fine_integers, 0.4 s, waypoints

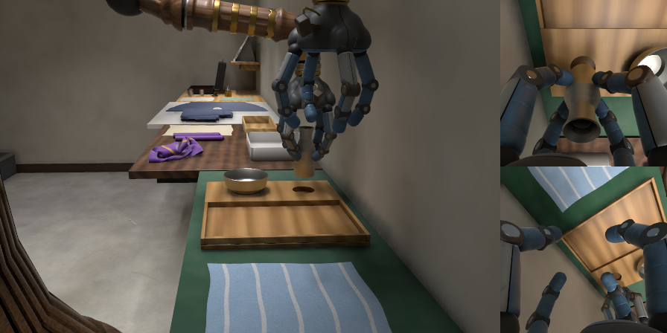R 649 -441 1051, 0 0 -100, 0 100 0, 88, tips 0 -54 179, 54 0 179, 0 54 179, -54 0 179. L 729 -170 924, 0 0 -100, -84 -55 0, 44, tips 0 30 179, 33 0 179, 0 -33 179, -30 0 178. Base. Camera 334 -1105 1159, 26 93 -26, 96 -26 1
64897,-44074,105074,0,-31395,-34,8848,0,-5417,17890,5392,2,17900,1,5392,17900,-5391,3,17901,72909,-16955,92377,-27619,14886,27,4360,0,3034,17874,3337,-18,17899,11,-3286,17879,-3039,14,17815,0,0,0

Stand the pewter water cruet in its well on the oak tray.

64897,-44080,105078,-1,-31405,-15,8869,0,-5405,17892,5383,2,17930,1,5383,17930,-5382,3,17931,72944,-16929,88346,-27625,14891,-9,2918,0,1553,17133,1147,151,16813,-4,-1213,16837,-1146,13,16920,-1,-1,0
